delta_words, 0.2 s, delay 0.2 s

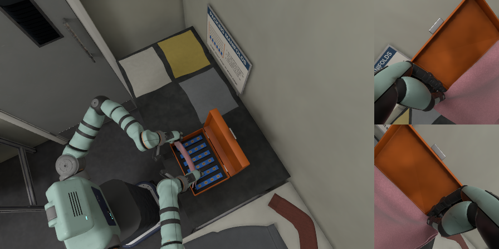R -32 1055 123, 15 99 7, 88 -17 44, 0, tips 15 40 102, 19 47 105, 4 44 103. L -117 1055 292, 15 99 7, -88 17 -44, 0, tips 13 -41 102, 20 -47 106, 4 -45 104. Base. Camera 1319, -7 94 33, 100 7 0

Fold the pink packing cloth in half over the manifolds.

R right 3 down 29 away 3 tipnear 1 ccw 1 tipleft 1t502520488i497481491m500494497 L right 2 down 30 away 3 tipnear 1 tipleft 1t503479488i496520491m500507496
